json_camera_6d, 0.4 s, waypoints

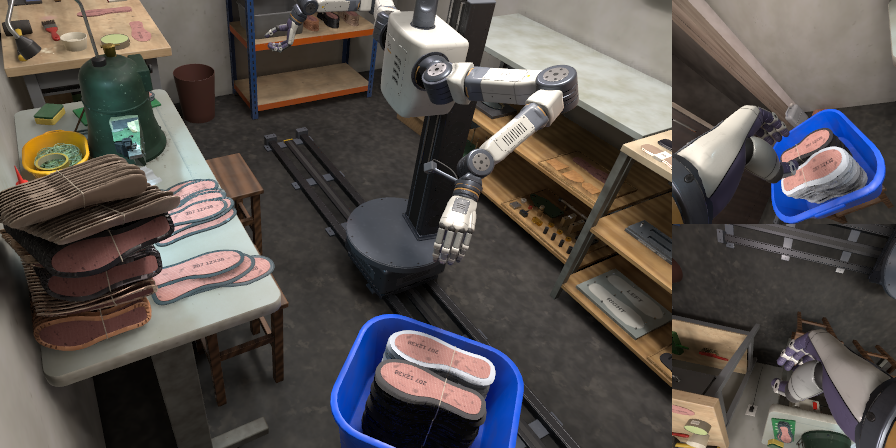R -273 -758 2118, -97 20 17, 26 73 63, 21, tips 15 28 125, 21 65 125, 4 65 126, -12 65 121, -27 67 109. L 248 68 1214, -17 90 40, 35 -33 88, 39, tips 15 -20 124, 21 -74 125, 4 -74 125, -13 -75 121, -28 -76 109. Base. Camera 1706, 6 -76 -65
{"right": {"position": [-0.273, -0.758, 2.118], "rotation": [0.003, -0.652, 0.758, 0.260, 0.733, 0.629], "gripper": 0.021, "thumb": [0.015, 0.028, 0.125], "index": [0.021, 0.065, 0.125], "middle": [0.004, 0.065, 0.126], "ring": [-0.012, 0.065, 0.121], "little": [-0.027, 0.067, 0.109]}, "left": {"position": [0.248, 0.068, 1.214], "rotation": [-0.923, -0.289, 0.255, 0.345, -0.325, 0.880], "gripper": 0.039, "thumb": [0.015, -0.020, 0.124], "index": [0.021, -0.074, 0.125], "middle": [0.004, -0.074, 0.125], "ring": [-0.013, -0.075, 0.121], "little": [-0.028, -0.076, 0.109]}, "base": [0.000, 0.000, 0.000]}

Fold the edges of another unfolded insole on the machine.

{"right": {"position": [-0.273, -0.758, 2.117], "rotation": [0.004, -0.653, 0.758, 0.260, 0.732, 0.629], "gripper": 0.022, "thumb": [0.015, 0.029, 0.125], "index": [0.021, 0.065, 0.125], "middle": [0.004, 0.065, 0.126], "ring": [-0.012, 0.065, 0.122], "little": [-0.028, 0.066, 0.109]}, "left": {"position": [0.248, 0.069, 1.214], "rotation": [-0.922, -0.290, 0.255, 0.345, -0.324, 0.881], "gripper": 0.039, "thumb": [0.015, -0.020, 0.124], "index": [0.021, -0.074, 0.125], "middle": [0.004, -0.074, 0.125], "ring": [-0.012, -0.075, 0.121], "little": [-0.028, -0.076, 0.109]}, "base": [-0.014, 0.066, -0.254]}
